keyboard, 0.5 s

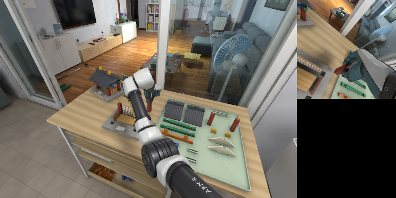R 11 469 611, 0 100 0, 38 0 93, 16, tips 15 30 124, 24 62 125, 6 60 126, -10 43 56, -22 42 51. Base. Camera 630, 0 60 80, 100 -1 0

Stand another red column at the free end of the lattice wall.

> a39 f44 s5 x15
